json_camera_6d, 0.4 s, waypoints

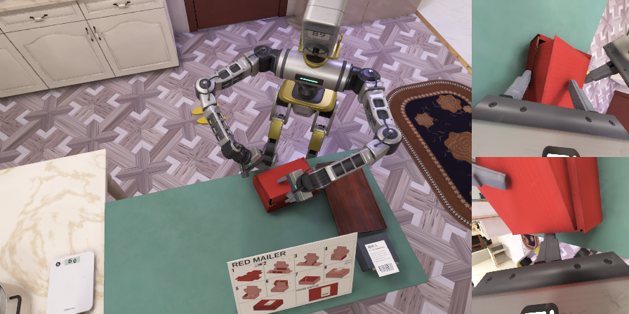R 131 51 1258, 72 38 57, -67 59 45, 0. L 196 135 1161, -42 30 86, -36 -92 14, 74. Base. Camera 1960, -3 -51 -86
{"right": {"position": [0.131, 0.051, 1.258], "rotation": [0.165, 0.711, -0.683, -0.669, 0.590, 0.452], "gripper": 0.000}, "left": {"position": [0.196, 0.135, 1.161], "rotation": [-0.835, 0.247, -0.492, -0.357, -0.923, 0.143], "gripper": 0.074}, "base": [0.000, 0.000, 0.000]}

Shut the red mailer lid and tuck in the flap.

{"right": {"position": [0.131, 0.052, 1.257], "rotation": [0.164, 0.711, -0.684, -0.669, 0.590, 0.452], "gripper": 0.000}, "left": {"position": [0.200, 0.152, 1.169], "rotation": [-0.857, 0.189, -0.479, -0.369, -0.875, 0.314], "gripper": 0.086}, "base": [0.000, 0.000, 0.000]}
